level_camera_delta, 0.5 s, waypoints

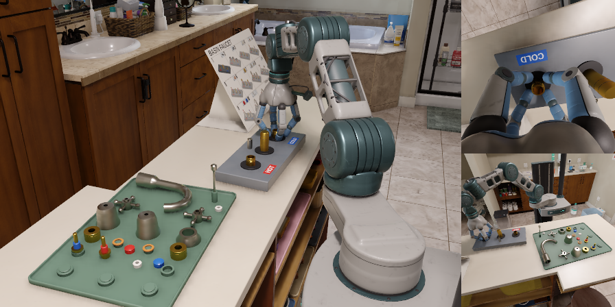R 137 536 1280, 0 100 0, -99 0 -15, 34, tips 0 -26 157, 26 0 157, 0 26 157, -27 0 157. Base. Camera 589, 0 43 90, 100 1 0

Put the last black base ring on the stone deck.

R500500500500499500519t500490500i510500500m500509500r491500500 B500500500
